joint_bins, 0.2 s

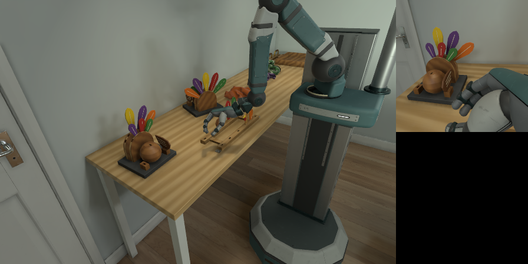R joints 49 37 143 -60 59, 395 -332 137, 74 -7 -67, -5 -100 5, 21, tips 15 29 124, 24 65 126, 6 65 125. Torso joints 703. Base. Camera 1075 191 653, -65 -56 -52, -62 78 -7

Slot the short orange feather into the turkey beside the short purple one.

128 128 128 128 128 55 128 128 128 128 128 128 128 128 128 128 112 128 128
